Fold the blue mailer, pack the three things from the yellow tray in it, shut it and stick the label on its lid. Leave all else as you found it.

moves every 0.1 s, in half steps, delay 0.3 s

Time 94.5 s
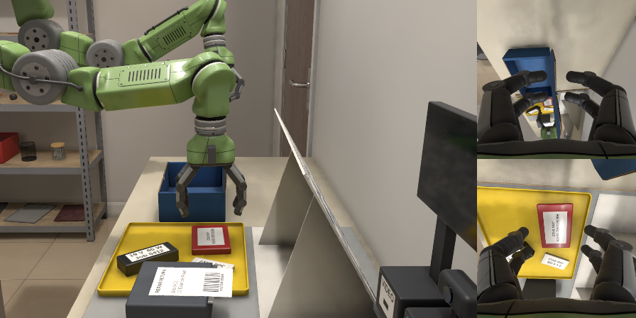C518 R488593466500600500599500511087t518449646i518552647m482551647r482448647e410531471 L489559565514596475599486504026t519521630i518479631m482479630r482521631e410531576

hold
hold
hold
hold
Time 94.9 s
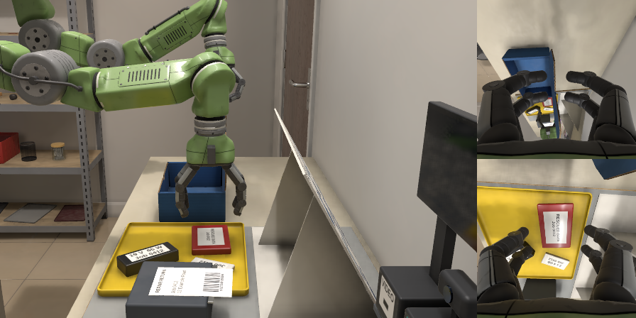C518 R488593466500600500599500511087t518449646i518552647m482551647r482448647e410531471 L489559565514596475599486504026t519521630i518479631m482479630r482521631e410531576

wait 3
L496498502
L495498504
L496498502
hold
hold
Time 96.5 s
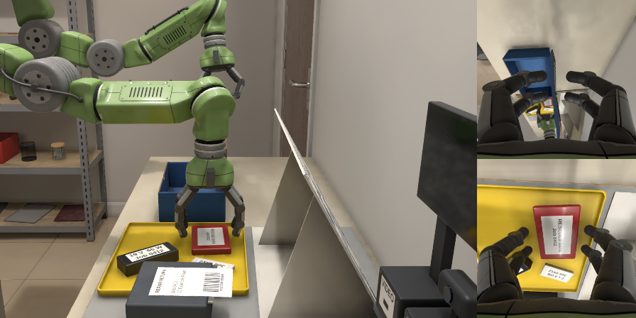C518 R487606466499600500599501510087t518449646i518552647m482551647r482448647e411535470 L489559566514596475599486504026t519521630i518479631m482479630r482521631e410531576

hold
Rt500506500i500498500m500498500r500502500
Rt500508499i500496500m500496500r500504500
Rt500507500
Rt500502501i500496500m500496500r500505500
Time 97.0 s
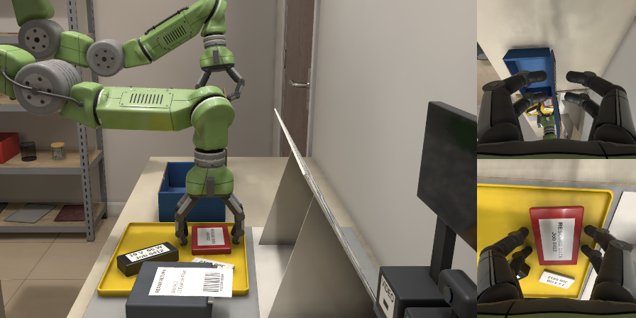C518 R487608466499600500600501510087t518449646i518552647m482551647r482448647e411535470 L489559566514596475599486504026t519521630i518479631m482479630r482521631e410531576

Rt500499501i500496500m500496500r500505500
Rt500499500i500496499m500496499r500505499
Rt500501500i500495498m500496498r500505497
Rt500503497i500495496m500499499r500504496
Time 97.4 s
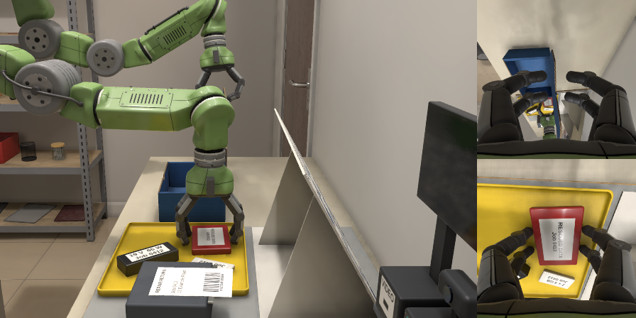C518 R487608466499600500599501510076t518456646i518548647m482548647r482452647e411535470 L489559566514596475599486504026t519521630i518479631m482479630r482521631e410531576

Rt500500499i500498500m500498500r500502500
R497498501t500504500i500491501m500490500r500509501
Rt500508501i500484501m500483499r500515501
Rt500512500i500480499m500480498r500520499
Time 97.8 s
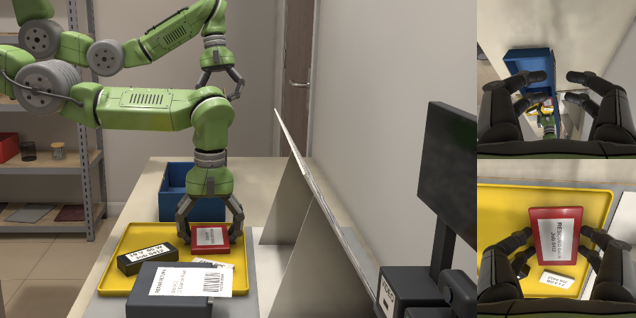C518 R487608466499600500599501510073t518456645i518545644m482545646r482456644e411535470 L489559566514596475599486504026t519521630i518479631m482479630r482521631e410531576

Rr500520498
Ri500482498
hold
hold
hold
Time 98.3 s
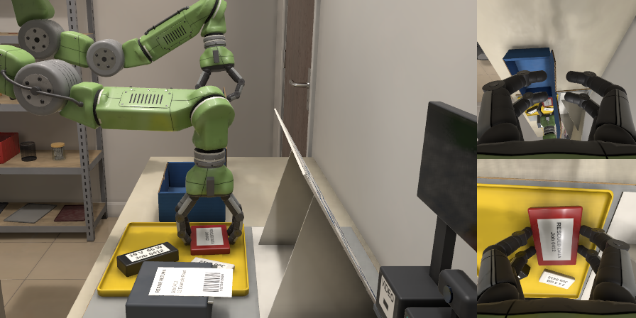C518 R487608466499600500599501510071t518456646i518543646m482543646r482456646e411535470 L489559566514596475599486504026t519521630i518479631m482479630r482521631e410531576

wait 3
R498496499
R498486499
R498472499
R497452501
R499440502
R499458502
hold
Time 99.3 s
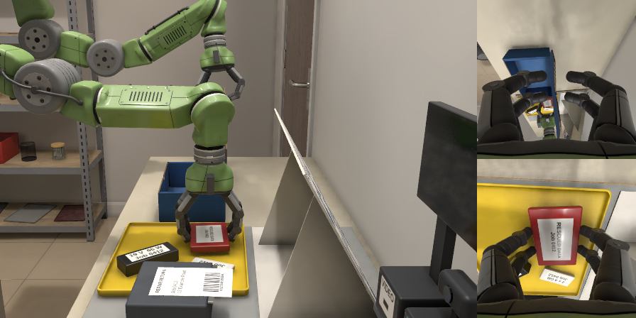C518 R487606466499600500599501510071t518456646i518543646m482543646r482456646e410535470 L489559566514596475599486504026t519521630i518479631m482479630r482521631e410531576

hold
hold
hold
hold
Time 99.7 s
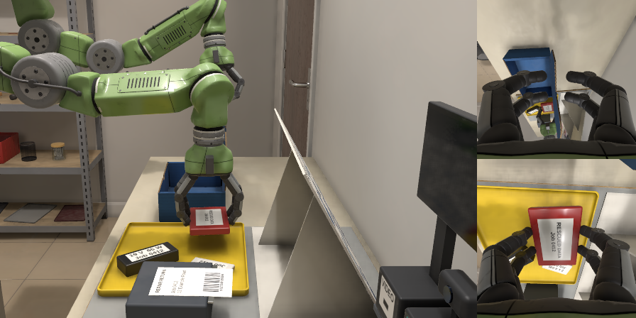C518 R487598466500600500599500510071t518456646i518543646m482543646r482456646e410532471 L489559566514596475599486504026t519521630i518479631m482479630r482521631e410531576

hold
hold
R466468504500476500500e472510503
R440444508500452500500
R440454518500442500500
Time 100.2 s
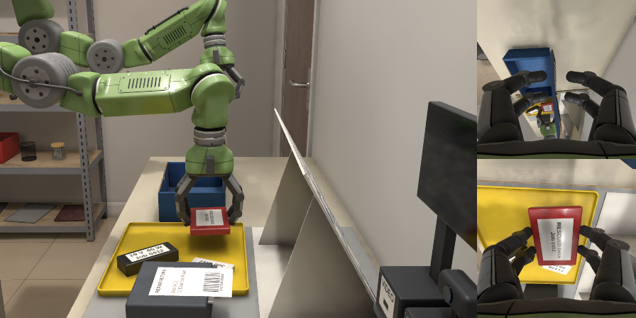C518 R487598466499600500599501510071t518456646i518543646m482543646r482456646e410532471 L489559566514596475599486504026t519521630i518479631m482479630r482521631e410531576

R454472530500438500500
R463484538500436500500
R465490542501436503500
R468494546501436503500
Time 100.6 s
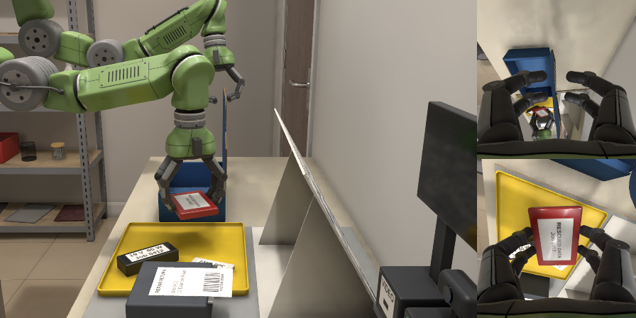C518 R476589469501600500587500548071t518456646i518543646m482543646r482456646e399534472 L489559566514596475599486504026t519521630i518479631m482479630r482521631e410531576

R471492548500436500500
R474492557500442500500
R479494568502452501500
R492498585502464501500
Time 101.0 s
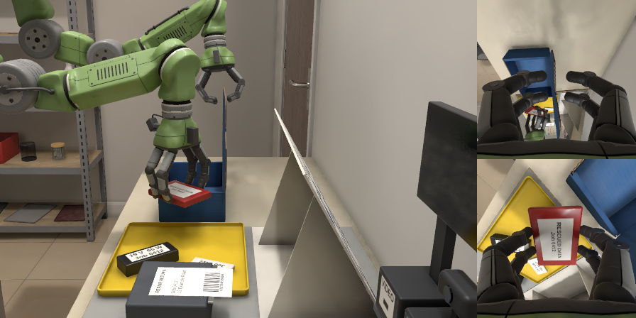C518 R469587479500600500554500584071t518456646i518543646m482543646r482456646e392536475 L489559566514596475599486504026t519521630i518479631m482479630r482521631e410531576

R503500598500472500500
R510500602500474500500
R511498603502474501500
R510498602502474501500
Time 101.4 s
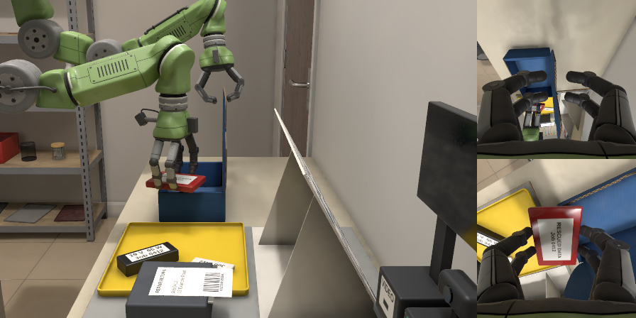C518 R467587495500600500529500596071t518456646i518543646m482543646r482456646e392536478 L489559566514596475599486504026t519521630i518479631m482479630r482521631e410531576

R509498604501474498500
R509502599501474498500
R508510589502476501500
R507536559503484499500
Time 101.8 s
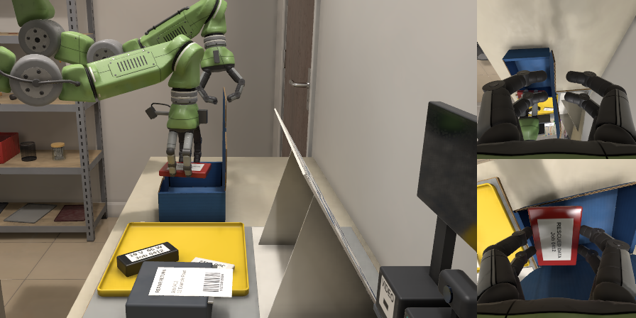C518 R470587520500600499507501600071t518456646i518543646m482543646r482456646e400534489 L489559566514596475599486504026t519521630i518479631m482479630r482521631e410531576

R505564529
R503584507
R502586497
R499568494
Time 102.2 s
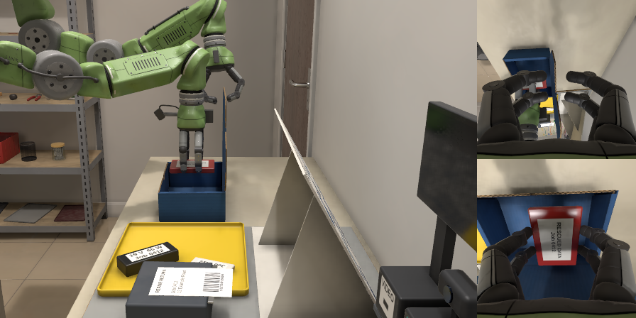C518 R472596535499600499494501600071t518456646i518543646m482543646r482456646e405534496 L489559566514596474599486504026t519521630i518479631m482479630r482521631e410531576

R499546494t500509500i500487499m500486499r500515499
R498522496t500503500i500495500m500495500r500505500
Rt500500501i500500501m500500501r500500501
R498502496500500500500t500499500i500501500m500501500r500499500
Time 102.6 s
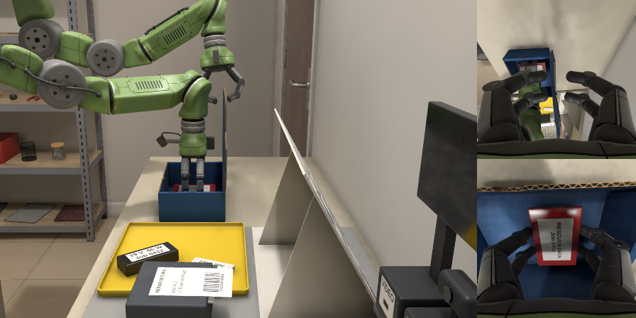C518 R472610535499600500494500600071t518456646i518543646m482543646r482456646e406538496 L489559566514596475599486504026t519521630i518479631m482479630r482521631e410531576

Rt500498500i500502500m500502500r500498500
Rt500498500i500502500m500502500r500498500
Rt500497500i500502500m500502500r500497500
Rt500498500
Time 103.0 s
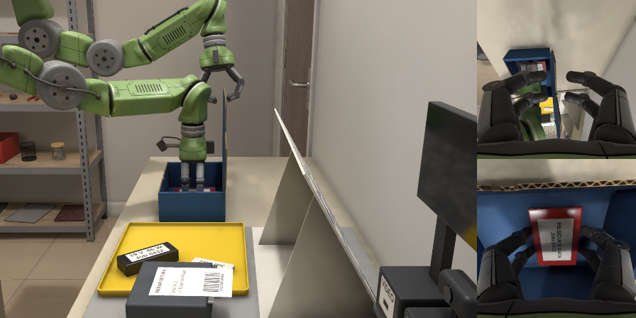C518 R472611535500600500494500600074t518454647i518545647m482545647r482455646e406538496 L489559566514596474599486504026t519521630i518479631m482479630r482521631e410531576

hold
Ri500501500m500501500
hold
Ri500501500
R498492499
R498454499
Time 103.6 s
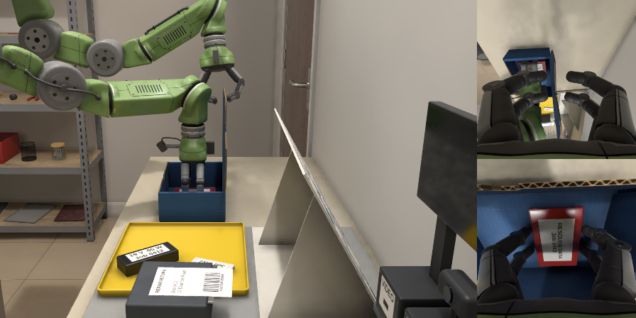C518 R472612534500600500494500600079t518452647i518547647m482547647r482452646e406538496 L489559566514596475599486504026t519521630i518479631m482479630r482521631e410531576

R497416498
R496404492
R496412481t501503500i500497500m500497500r500504501
R496436452499494502500t501508495i500491494m500491494r500509494
R493462424499488502500t500512490i500488489m500488489r500513489
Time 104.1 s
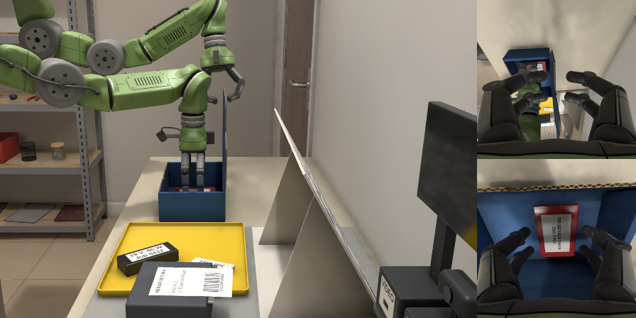C518 R472602534500600500494500600080t518452647i518548647m482548647r482452646e405536495 L489559566514596474599486504026t519521630i518479631m482479630r482521631e410531576

R487482403500484500500t500510490i500494494m500494494r500506494
R486490393500484500500t500505493i500496493m500496493r500504493
R487494389499484502500t500502500i500499500m500499500r500501500
R487494389499484502500t500501504i500494499m500494499r500506499
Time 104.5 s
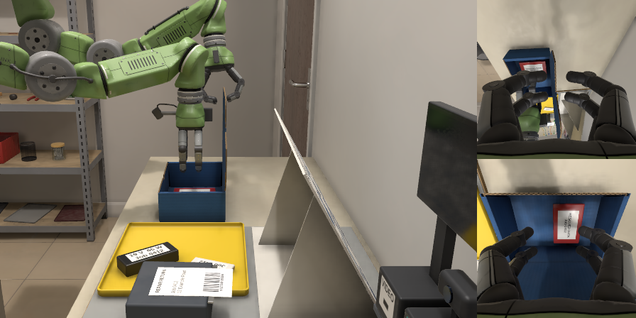C518 R471589525500600500490500599063t519460642i518539642m482539642r482461641e402533491 L489559566514596474599486504026t519521630i518479631m482479630r482521631e410531576

R486496390497484501500t500499500i500500498m500500498r500500498
R485498392497484501500t500501500i500499499m500499499r500502499
R485500392500480500500t500503499i500494497m500495497r500506497
R483504391500476500500t500500497i500501499m500502499r500498499
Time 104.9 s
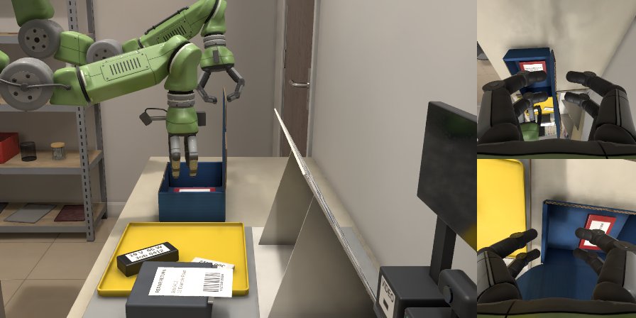C518 R469587501500600501478499597054t518465638i518535637m482535637r482465637e395536481 L489559566514596474599486504026t519521630i518479631m482479630r482521631e410531576

R478508392497474501500t500499497i500502499m500502499
R476512394497472501500
R477514396497470501500
R479516398498472499500
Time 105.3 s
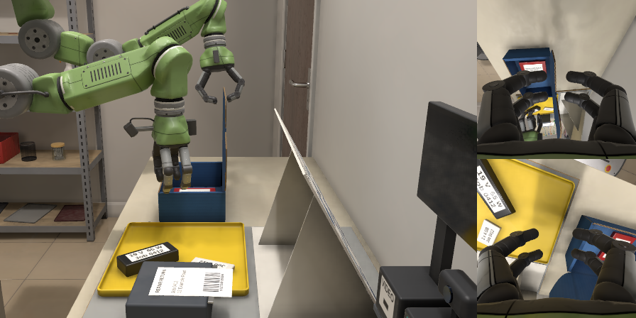C518 R466587477500600501463499593048t519467637i518531635m482531635r482469635e390538474 L489559566514596474599486504026t519521630i518479631m482479630r482521631e410531576

R487526407498482499500
R493536424497490501500
R496526455
hold
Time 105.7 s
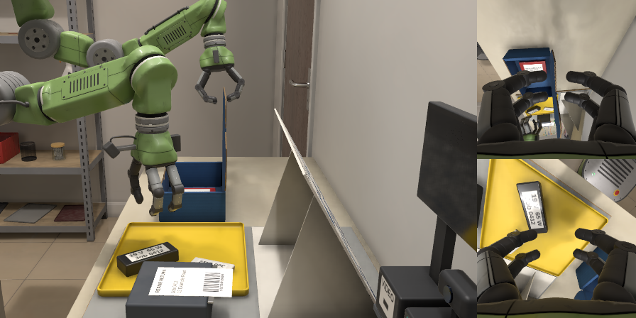C518 R461591452500600501443499582054t518465635i518535635m482535635r482465635e387543468 L489559566514596475599486504026t519521630i518479631m482479630r482521631e410531576

hold
hold
hold
hold
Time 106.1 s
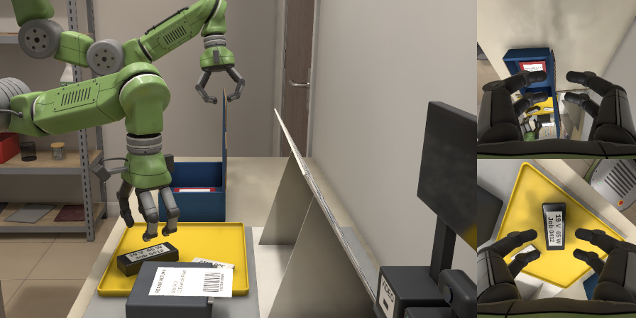C518 R461596443499600500440499580054t518465635i518535635m482535635r482465635e388544466 L489559566514596475599486504026t519521630i518479631m482479630r482521631e410531576

hold
hold
hold
R498524496501500498500
R497550493
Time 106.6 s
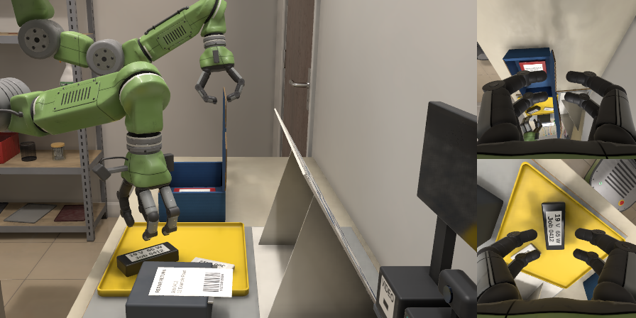C518 R461596443499600500440500580054t518465635i518535635m482535635r482465635e388544467 L489559566514596475599486504026t519521630i518479631m482479630r482521631e410531576

R497554493
R499546494
R498540499
R497532501
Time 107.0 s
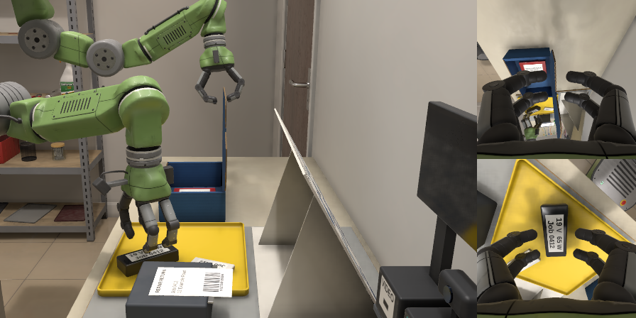C518 R461603443500600500440500580054t518465635i518535635m482535635r482465635e388546466 L489559566514596475599486504026t519521630i518479631m482479630r482521631e410531576

R497518501
hold
hold
Rt500502498i500498496m500497496r500503496
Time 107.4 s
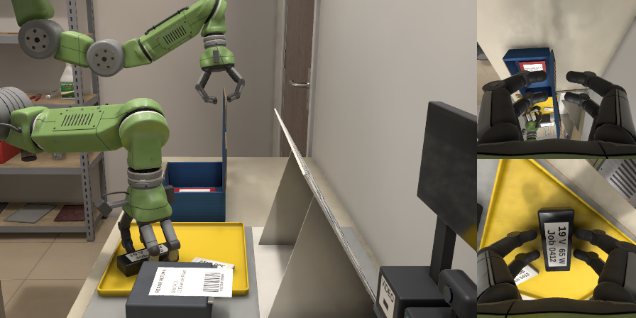C518 R461611442500600500440500580054t518465635i518535635m482535635r482465635e387548466 L489559566514596475599486504026t519521630i518479631m482479630r482521631e410531576

Rt500505496i500495496m500495496r500505496
Rr500505497
Ri500495499m500496499r500505499
Ri500495500m500495500r500504500
Rt500501500i500495500m500495500r500505500
Rt500502500i500500499m500500499r500501500
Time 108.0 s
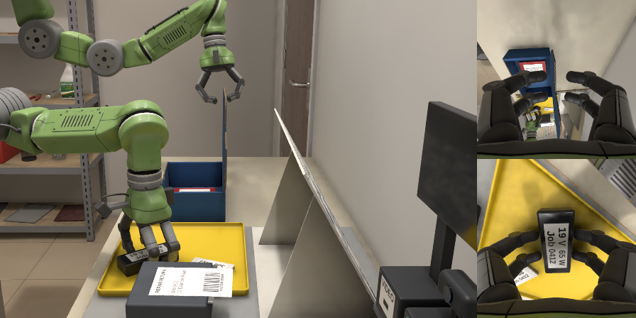C518 R461611442500600500440500580046t518469631i518531631m482531631r482469631e387549466 L489559566514596475599486504026t519521630i518479631m482479630r482521631e410531576

Ri500499499m500499499r500501499
Rt500505499i500495498m500495498r500505498
Rt500507497i500489496m500489496r500510496
Rt500508497i500487495m500487495r500512495
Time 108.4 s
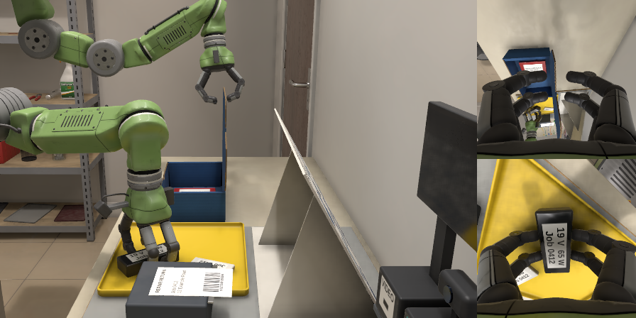C518 R461611442500600500440500580042t518470631i518528631m482528631r482471631e387549466 L489559566514596475599486504026t519521630i518479631m482479630r482521631e410531576

hold
hold
Rm500489496r500511496
hold
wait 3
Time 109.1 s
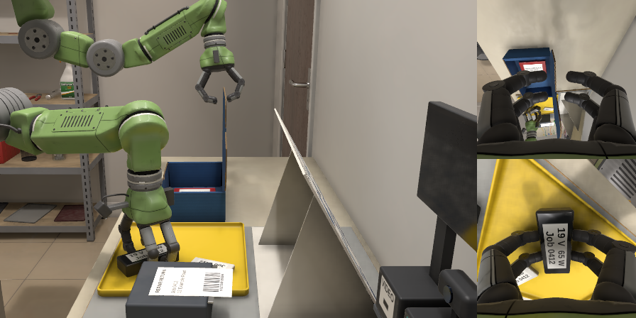C518 R461611442500600500440500580039t518472631i518527630m482527630r482472630e387549466 L489559566514596475599486504026t519521630i518479631m482479630r482521631e410531576

R497496501
R497486501
R499470502
R499452502
R497442501
R497458501
hold
